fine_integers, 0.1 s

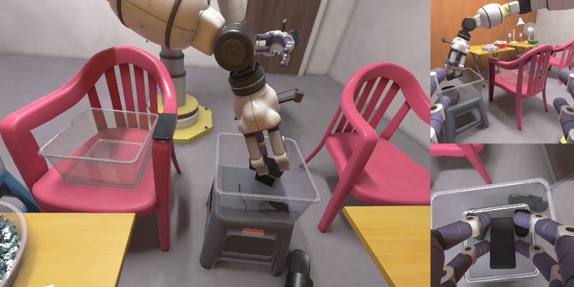R 948 -355 463, 35 30 -89, 58 -81 -5, 39, tips 29 -32 234, 29 33 234, -29 35 235, -29 -35 235. L 563 116 623, 7 -100 -7, -100 -7 0, 202, tips 29 117 235, 29 -117 234, -29 -117 234, -29 117 234. Camera 1132 -853 869, -51 61 -60, 73 68 8
94831,-35480,46259,-27530,-8639,-6436,3929,2948,-3232,23437,2948,3257,23444,-2948,3507,23469,-2948,-3512,23477,56322,11600,62299,13077,-12264,12239,20170,2947,11689,23451,2948,-11691,23447,-2948,-11691,23447,-2948,11691,23447

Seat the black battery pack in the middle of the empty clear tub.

94812,-35478,51720,-27515,-8662,-6314,3988,2948,-3255,23443,2948,3237,23407,-2948,1901,22969,-2948,-1982,22999,56318,11573,62305,13082,-12272,12233,20170,2947,11689,23451,2948,-11692,23447,-2948,-11692,23447,-2948,11691,23447
